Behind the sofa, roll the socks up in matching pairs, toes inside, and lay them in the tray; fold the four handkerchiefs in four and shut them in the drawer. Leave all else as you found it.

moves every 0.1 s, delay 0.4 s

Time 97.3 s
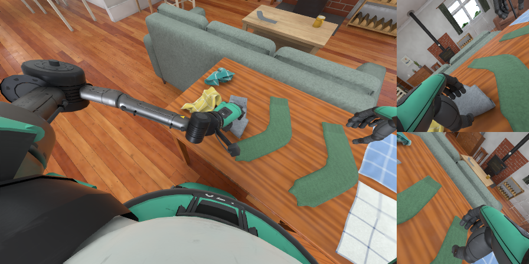C562 R621598297500600500527500596044t515517625i521576625m504576626r487577621l473579609e615563191 L530612317526593525432536436045t515483624i521423625m504423625r488422622l472420609e419555307 E515555

L500500500
Lt500501500
Lt500498500i500502500m500503500r500503500l500501500
L500500501500500499500t500496500i500505500m500505500r500505500l500504500
L501501501r500505500
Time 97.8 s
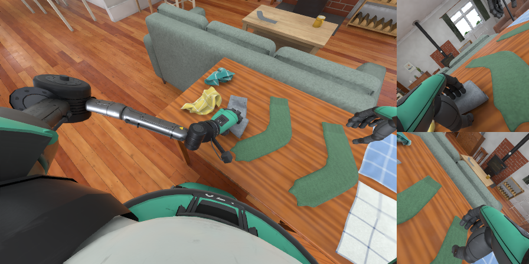C562 R621598297500600500527500596044t515517625i521576625m504576626r487577621l473579609e615563191 L531620318531590529433543440045t515483624i521423625m504423625r488422622l472420609e419561304 E515555

L501501501t500496500i500504500m500505500r500505500l500504500
L502501501t500496500i500504500m500505500r500505500l500504500
Li500504500m500505500r500505500l500504500
L501501501500499500500t500497500i500504500m500505500r500505500l500504500
L501501502t500496500i500504500m500505500r500505500l500505500e503498502
Li500504500m500505500r500505500l500505500
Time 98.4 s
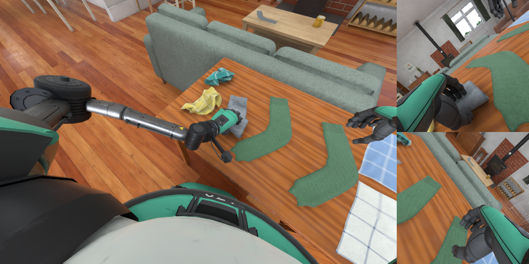C562 R621598297500600500527500596044t515517625i521576625m504576626r487577621l473579609e615563191 L531620318532590529433543440036t515479624i521427625m504428625r488427622l472424609e419561304 E515555

L501501501t500496500i500504500m500505500r500505500l500505500
L501502501t500496500i500504500m500505500r500505500l500506500
L501501501t500496500i500504500m500505500r500505500l500506500
L501501501t500496500i500504500m500506500r500505500l500506500
L501502501t499496500i500505500m500506500r500505500l501506500
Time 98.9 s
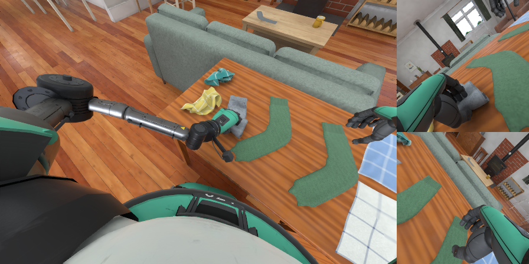C562 R621598297500600500527500596044t515517625i521576625m504576626r487577621l473579609e615563191 L532621319532590530434544439024t515474624i521434625m504435625r488435622l472431610e420561305 E515555

L501502501500500499500t499495500i500505500m500506499r500506500l501506500
L501502501t499495500i500505500m500507499r500506500l500506500
Lt500494500i500505500m500507499r500506500l500506500
L501503501t500494500i500506500m500501500r500506500l500506500
L501503501t500492500i500507500m500500499r500506499l500506500
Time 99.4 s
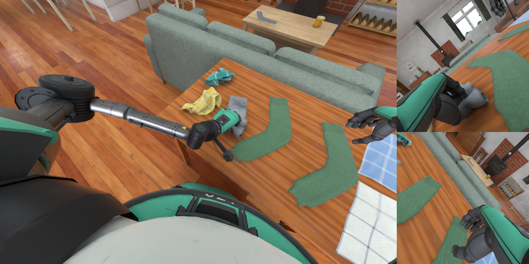C562 R621598297500600500527500596044t515517625i521576625m504576626r487577621l473579609e615563191 L533621320532590530434544439014t516469624i521439625m504441626r488443622l472440610e421562305 E515555

Lt500496499i500508499m500500499
L500503501i500510497
Lt501487496i499509497m500505499
Lt501480494i498511496m500506498
Lt502475492i498513495m500507498
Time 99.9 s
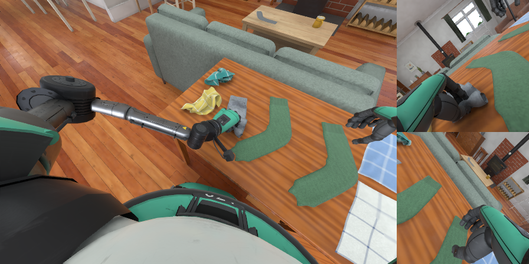C562 R621598297500600500527500596044t515517625i521576625m504576626r487577621l473579609e615563191 L533621320533590530434545439007t515466626i521444627m504444626r487451622l472450610e421562305 E515555

hold
hold
Lm501506497
hold
hold
hold
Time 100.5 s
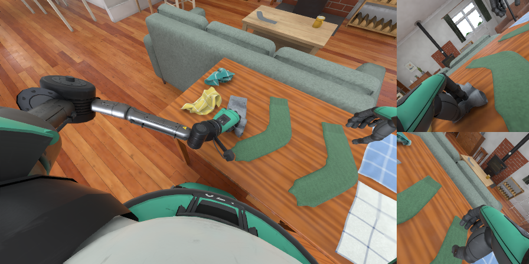C562 R621598297500600500527500596044t515517625i521576625m504576626r487577621l473579609e615563191 L533621320533589530434545439004t515464625i521445627m503445626r487452622l472451610e421562305 E515555

hold
L496498490495498505500
L491494480491497509500
L491491477489497511500
L492490480489497512500e509486510
L495489486489497512500e513485512
L498490493489496511500e514486511
L501490498489495510500
L502490502489494510500
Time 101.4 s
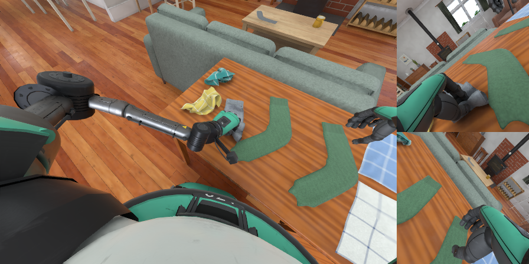C562 R621598297500600500527500596044t515517625i521576625m504576626r487577621l473579609e615563191 L531620315525594523433534434004t515464626i522445627m504445626r487452622l472451610e421559306 E515555

L503490504489493509500t502477492
L505490506489493509500
L506491507489493509500
L506492507489493509500m500506498
L506494508489493508500
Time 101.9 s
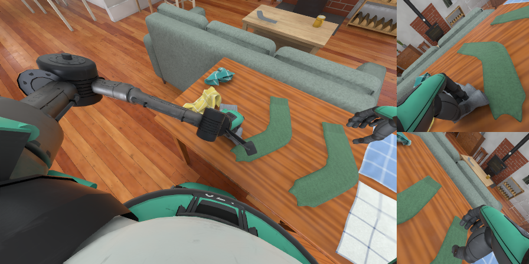C562 R621598297500600500527500596044t515517625i521576625m504576626r487577621l473579609e615563191 L528615309503600503435504424003t515464626i522445627m504446625r487452622l472451610e429553311 E515555

L506496509489493508500
L507498513488492508500e519495503
L508498517488492507500t502477491m501506497
L508499520488492506500
L508500522488492506500
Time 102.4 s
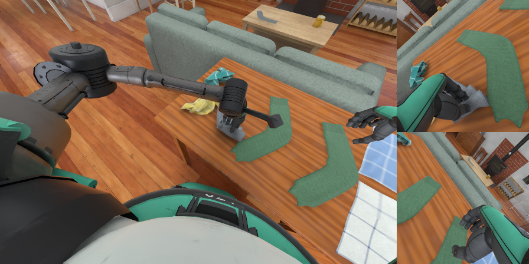C562 R621598297500600500527500596044t515517625i521576625m504576626r487577621l473579609e615563191 L531610312489598482447478418003t515464626i522445627m503446626r487452622l472451610e438550314 E515555

L508500522489493506500t502477492
L508501521490493505500
L507504520491494504500
L506508520492495503500
L505512521493496502500
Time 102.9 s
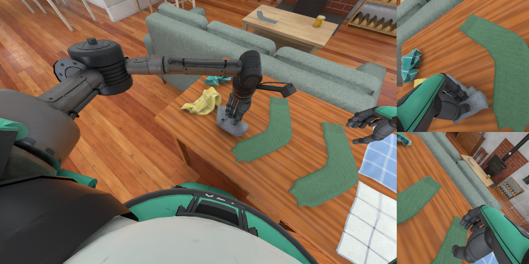C562 R621598297500600500527500596044t515517625i521576625m504576626r487577621l473579609e615563191 L534609319482590460462456419002t515463625i522445627m504446626r487452622l472451610e449549315 E515555

L504514520494496502500
L503509512
hold
L500499500500500500500
L499499500500500500500
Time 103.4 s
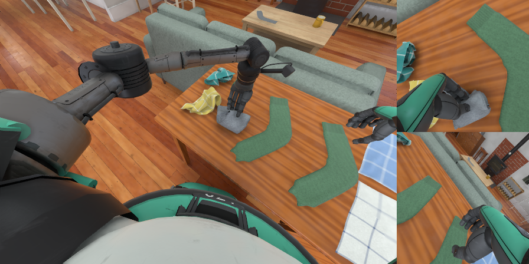C562 R621598297500600500527500596044t515517625i521576625m504576626r487577621l473579609e615563191 L538612330480579441475438426002t515463626i522445627m504446626r487453622l472451610e460550313 E515555

hold
L500500500
hold
hold
hold
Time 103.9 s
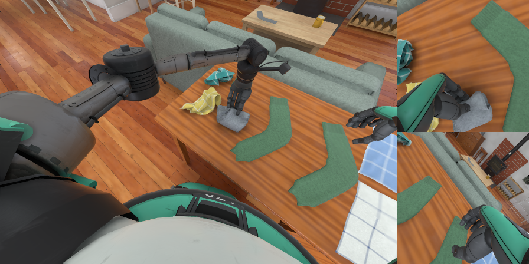C562 R621598297500600500527500596044t515517625i521576625m504576626r487577621l473579609e615563191 L539614333481576438477435427002t515463626i522445627m504446626r487453622l472451610e464551312 E515555

L494497503501497500500
L489494506502493499500
L486494507503492499500e480495505
L486496506503492499500
L486498506501492500500
L486501506500492500500
L485503505500492500500
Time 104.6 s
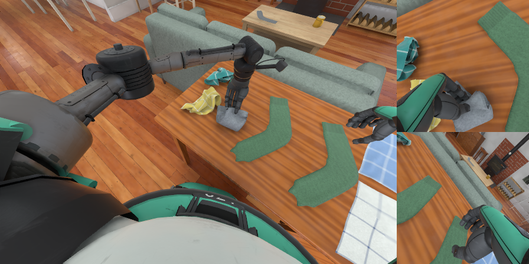C562 R621598297500600500527500596044t515517625i521576625m504576626r487577621l473579609e615563191 L536613335485578439481437424002t514463626i522445627m504446626r487453622l472451610e460551313 E515555

L486504504500492500500
L491503503
hold
hold
hold
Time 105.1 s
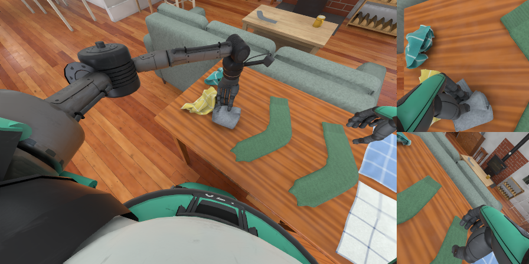C562 R621598297500600500527500596044t515517625i521576625m504576626r487577621l473579609e615563190 L529613338495579439492439421002t514463626i522445627m504446626r487453622l472451610e451550314 E515555

hold
L499499500503500500500t502481493i499512496m500504498r500498500l500498500
L499500501506501500500t502494496i499501498m500495499r499489501l498489501
L499500503508501500500t501509499i499488500m500486500r499480500l499479500
L500500504508500499500t501515499i499488498m501489499r500479500l501478500
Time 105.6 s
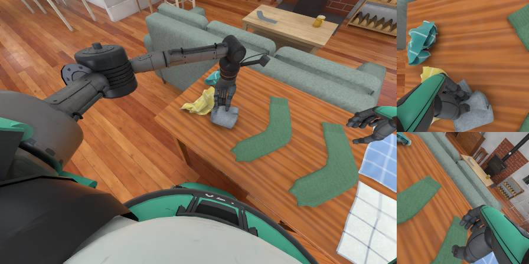C562 R621598297500600500527500596044t515517625i521576625m504576626r487577621l473579609e615563191 L527614338496579439495439421002t514463626i522445627m504446626r487453622l472451610e449551314 E515555

L500500504508500499500t501517500i499484499m500487500l502485499
L500500503508500500500t500510500i500491499m500493500r501493500
L500500504508500500500t500503500i500495500m500496500
L500500504507500499500
L500499504507500499500l500499500
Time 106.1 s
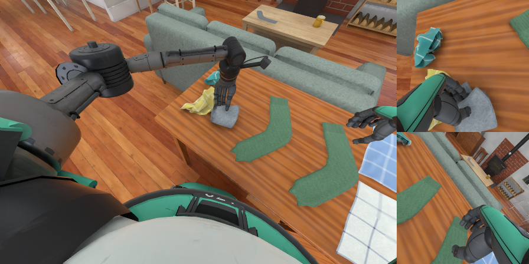C562 R621598297500600500527500596044t515517625i521576625m504576626r487577621l473579609e615563191 L527614340496586449494448415022t515472624i521435626m504434625r487432622l472430610e447550315 E515555

L500499503508500499500e497495501
L501499503508500499500
L500499503507500499500
L500499501504500500500
L500499501
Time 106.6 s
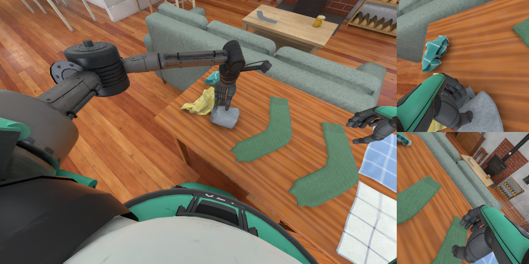C562 R621598297500600500527500596044t515517625i521576625m504576626r487577621l473579609e615563191 L527614343497592461493461408035t515478624i521428625m504429625r487428622l472426609e445549315 E515555

hold
hold
hold
L500487497506502499500t500503500i500497500m500497500r500497500l500497500
L500476495511503499500t500508500i500492500m500491500r500491500l500492500
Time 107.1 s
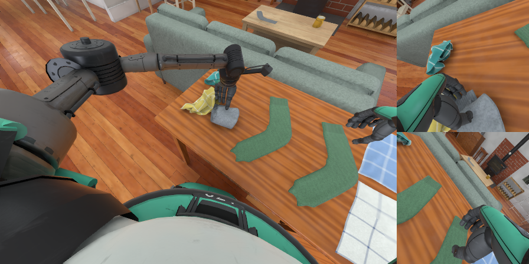C562 R621598297500600500527500596044t515517625i521576625m504576626r487577621l473579609e615563191 L527614344497595469493469405035t515478624i521428625m504429625r487428622l472426609e444548315 E515555

L500474492513504498500t500514500i500487500m500486500r500488500l500486500
L500481490512504498500t500515500i500485500m500485500r500487500l500487499
L499488488512505498500i500490500r500490500
L498492486513506498500l500497499
L497495481514506498500e490496500
L496496477513506497500e491498499
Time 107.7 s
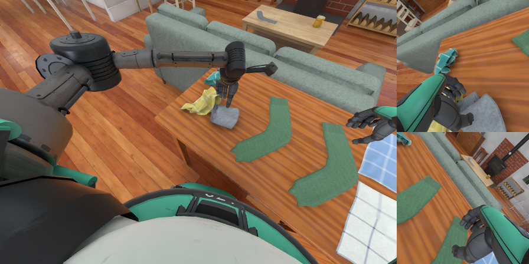C562 R621598297500600500527500596044t515517625i521576625m504576626r487577621l473579609e615563191 L528608343498598479490479403044t515483624i521423625m504423625r487423622l472421610e441545315 E515555

L495498473513506497500l500498499e492501499
L495498473512505497500e494501499
L497500483507503499500e497502499
L499499494
L500501499500501500500
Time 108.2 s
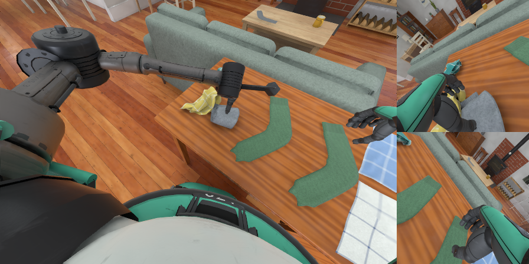C562 R621598297500600500527500596044t515517625i521576625m504576626r487577621l473579609e615563191 L527602335502600506478506403070t515496624i521411625m504411625r487411622l472410609e435543315 E515555

hold
L500500500500500500500
hold
Rt500504500i500498500m500497500r500497500l500498500 L502499498t500497500i500502500m500503500r500502500l499500500
R502500502t500505499i500499500m500498499r500496500l500496500 L510500487499505501500t500491500i500508500m500508500r500508500l499505500
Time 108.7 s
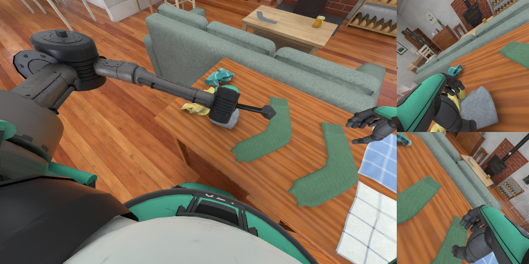C562 R621598297500600500527500596044t515517625i521576625m504576626r487577621l473579609e615563191 L526602328505598517474518405070t515496624i521411625m504411625r487411622l473412610e434544315 E515555

R504501504t501515497i500493499m500496499 L518500475498510501500t500488500i500512500m500512500r500511500l499508499
R506502505t500501500i500500501m500499500 L523500469498512501500t500488500i500512500m500512500r500511500
R505503506t500509499i500495500m500497500 L524500468498512501500t500499500i500503500m500503500r500506499l500503498e522500503
R505503506t499494501i500500501m500499500 L524500468498512501500t500496500i500502500m500501500r500506499l500503499e524499502
R505504506 L524500469497512502500t499500500i500503500m500502500r500503500l500502500e523501501
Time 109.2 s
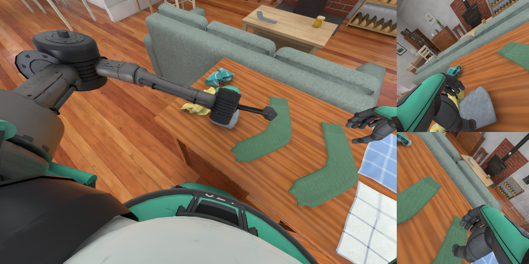C562 R622598298500600500527500596040t515520624i521575625m504575625r487574622l472577609e616563191 L527602326505599517471517406064t515493624i521414626m504414625r487413622l473415610e435545315 E515555

R505503506i500501500 L525500469497512501500t500496500i500505500m500505500r500503500l500503500e524502499
R505504506 L525501469497512501500t500496500
R505504506 L524501470498512501500t501493499i500503499m500501499
R505505506 L524501471498512501500t500498500i500501500m500501500l500501500
R505505506 L525501470498512501500t500497500i500502500m500501500e525501496
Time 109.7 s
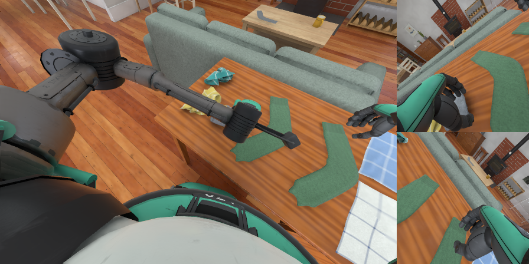C562 R624600301500600500527500596032t515524624i521572626m504572625r487573621l472575609e617561193 L540602309505599512451513414045t515483624i521424626m504423625r487426621l473423609e447545316 E515555

R506505506 L525501470498511501500t500492499i500504500m500503500e527500495
R506505506 L526501469498511501500t500501500i500499500m500501500e529501493
R506505507 L527502469498510501500t500502500
R506505507 L529503468499509501500m500499500e530513486
R506506507 L529504467499509501500e528527481
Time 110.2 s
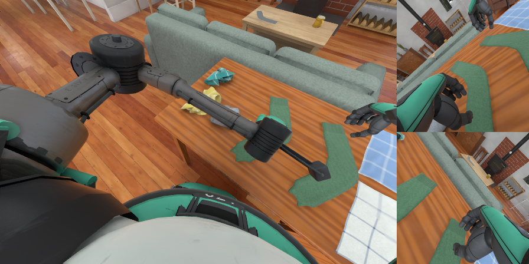C562 R627603304500600500527500596035t515522624i521572625m504572625r487573621l472575609e619559196 L553603293505600506433508426035t515478624i521429625m504427625r487427621l472425609e460547314 E515555

R506507506 L529505468499509501500e524534477
R506508507 L528507470499509501500e522534475
R506508507 L526508471499509501500e520530473
R505511506 L524511473499509501500e516529473
R505513506 L520513477499508500500e512527473
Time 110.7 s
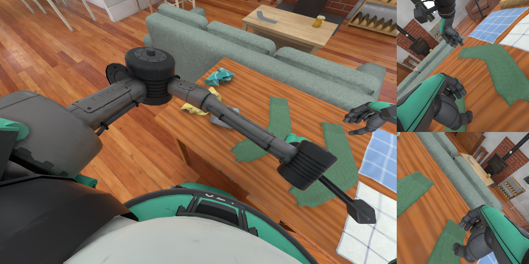C562 R630606308500600500527500596035t515522624i521572625m504572625r487573621l472575609e621558200 L568605276503600503420504440035t515478624i521428625m504428625r487427621l472425609e476552308 E515555

R505517505 L517517481499506500500e507528473
R504524505 L514526485499505500500e503529472
R503528504 L511533487500504499500e499528472
R502520502 L506523492e498518482
L501509497
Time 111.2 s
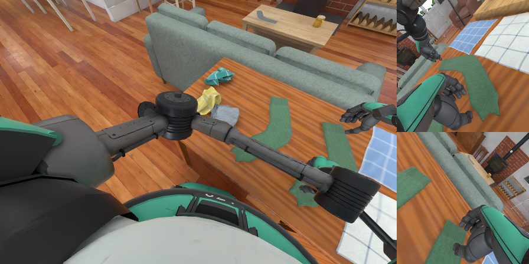C562 R633611311499600500526501596035t515522624i521572625m504572625r487573621l472575609e620560204 L581609262500600501412500452035t515478624i521428625m504428625r487427621l472425609e486568294 E515555

hold
L499500500500500500500
hold
R500500500
R500501500 L500501501
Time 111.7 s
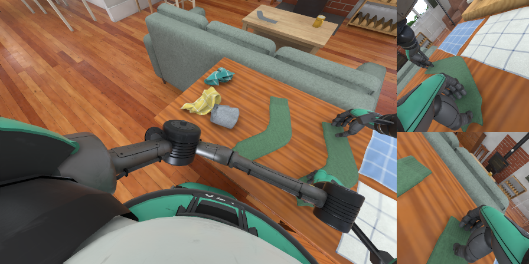C562 R634621313499600500526500596035t515522624i521572625m504572625r487573621l472575609e618565206 L586621256500600500409500458035t515478624i521428625m504428625r487427621l472425609e487579283 E515555

R500502500 L500502501
R500503500 L500502500
R500503500 L500502499
R500503500 L500502500
R500502500 L500503500
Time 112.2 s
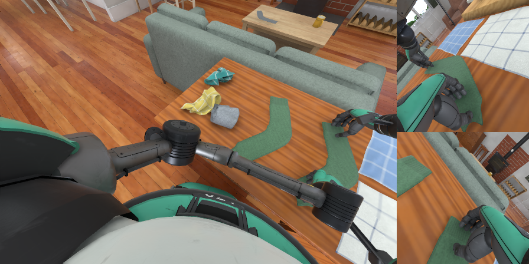C562 R634622313499600500526500596035t515522624i521572625m504572625r487573621l472575609e618566206 L586622256500600500409500458035t515478624i521428625m504428625r487427621l472425609e487579283 E515555

R499501500
hold
hold
Lm500499501
hold
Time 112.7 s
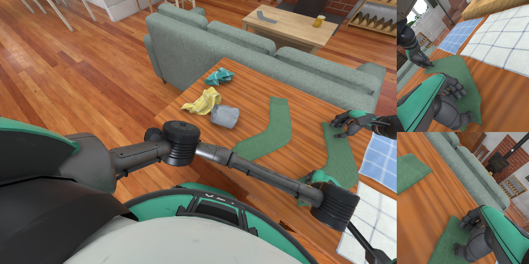C562 R634623313500600500526500596035t515522624i521572625m504572625r487573621l472575609e618566206 L586623256500600500409500458035t515478624i521428625m504428625r487427621l472425609e486579283 E515555

R500501500
R500502500 L499502500
R500503500
hold
Rt500500501i500501500m500501501
Lt500501500
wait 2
Rt500503500i500498500m500497500r500497500l500498500 Lt500498500i500502500m500502500r500502500l500503500
Rt500506500i500495500m500495500r500495500l500496500 L500503500t500496500i500505500m500505500r500505500l500505500
Rm500495500l500496500 Ll500505500
Rt500506500i500495500m500495500r500495500l500495500 Lt500496500i500505500m500505500r500505500l500505500
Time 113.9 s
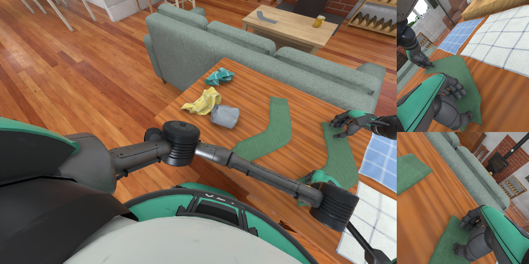C562 R634623313500600500526500596035t515522625i521572625m504572625r487573621l472575609e618567207 L587623256500600500409500458036t515479624i521428625m504428625r487427621l472425609e487579283 E515555

Rt500507499i500495500m500495500r500495500l500495500 Lt500496500i500505500m500505500r500505500l500505500
Ri500495500m500495500r500495500l500495500 Li500505500l500505500
Rt501507499i500495500m500495500r500495500l500494500 Lt500496500i500505500m500505500r500505500l500505500
Ri500495500m500495500r500495500l500494500 Lt500496500i500505500m500505500r500505500l500505500
Ri500495500m500495500r500495500l500494500 Lt500496500i500506500r500505500l500505500
Rt500504500i500495500m500495500r500495500l500494500 Lt500496500i500506500m500505500r500505500l500505500
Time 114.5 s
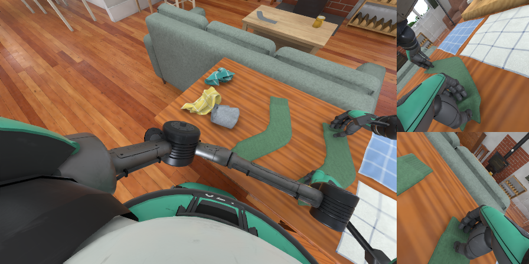C562 R634623313500600500526500596024t514526625i521566625m504565625r487566622l472569609e618566207 L587623256501600500409501458026t515474624i521433625m504434625r487433621l472432609e487579283 E515555

Rt500504500i500495500m500495500r500495500l500494500 Lt500496500i500506500m500505500r500505500l500505500
Rt500505500i500494500m500495500r500495500l500494500 Lt500496500i500507499m500505500r500505500l500505500
Rt500506500i500494500m500495500r500495500l500494500 L499502500t500496500i500507499m500505500r500505500l500505500
Rt500507500i500494500m500495500r500495500l501494500 Lt500496500i500507499m500505500r500505500l501505500
Rt500502500i500493499m500495500r500495500l501495500 L499503501t500495500i500506500m500505500r500505500l501505500
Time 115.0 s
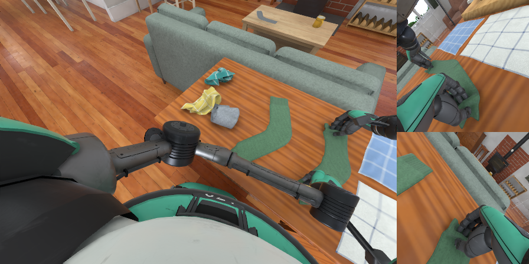C562 R634623313500600500526500596012t515531624i521559626m504558625r487558622l472560610e618567207 L587623256501600500409501458014t515469624i521439626m504440625r487441621l472440609e487579283 E515555

Rt500502499i500493498m500494500r500495500 Lt500495500i500506500m500505500r500505500l500505500
R501503500t501517495i499491497m500496498 Lt500494500i500507499m500505500r500505500
Rt503530489i498488495m501494496 Lt500493500m500505500l500502500
Rt505539483i498483492m501493495 L499503500t500491498i500507498m500502499
Lt502478492i498514495m500506497
